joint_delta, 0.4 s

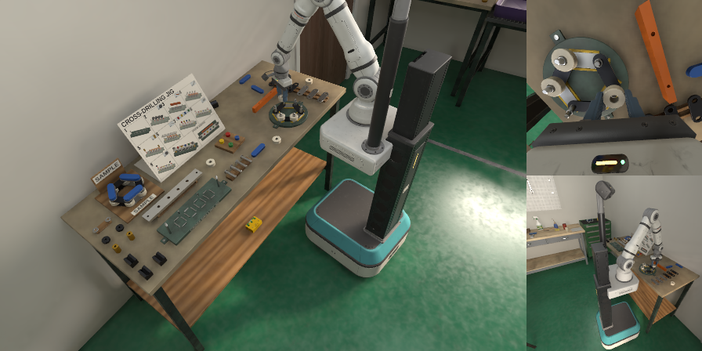R joints -12 28 125 0 26 -64, 475 92 69, 1 1 -100, 97 -24 1, 38. Torso joints 540. Base. Camera -546 1135 1136, 51 -43 -75, -71 -70 -8

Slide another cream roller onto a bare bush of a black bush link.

R500526500500473499492 B500500500
